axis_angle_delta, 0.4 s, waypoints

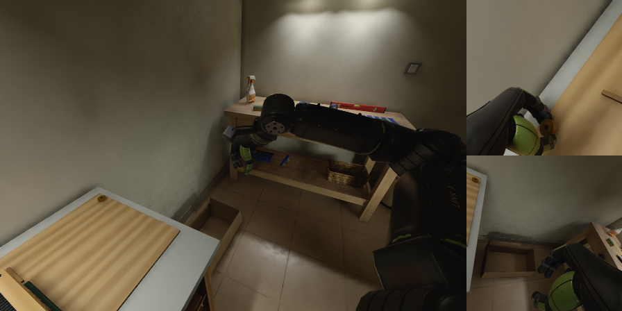R 468 -284 262, -1 0 -100, 100 0 -1, 30, tips 15 24 124, 24 69 125, 6 69 125, -10 40 66, -21 39 59. L 632 514 36, -1 -1 -100, -97 -24 1, 23, tips 15 -27 124, 23 -65 125, 6 -65 126, -10 -40 63, -21 -39 56. Base. Camera 102 -43 586, 73 -42 -54, -50 -87 0

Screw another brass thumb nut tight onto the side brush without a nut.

right position: -0.1 0.0 0.0; rotation: 0.72 -0.69 0.00 0.1; gripper: 3.0; thumb: 0.1 0.0 0.0; index: 0.0 0.0 0.0; middle: 0.0 0.0 0.0; ring: 0.0 0.0 0.0; little: 0.0 0.0 0.0
left position: -2.4 -5.5 5.3; rotation: 0.01 0.04 1.00 12.2; gripper: 0.7; thumb: 0.1 -1.5 -0.4; index: 0.0 0.7 -0.2; middle: 0.0 0.7 -0.2; ring: 0.0 0.0 -0.4; little: 0.0 -0.1 -0.4
base: 0.0 0.0 0.0
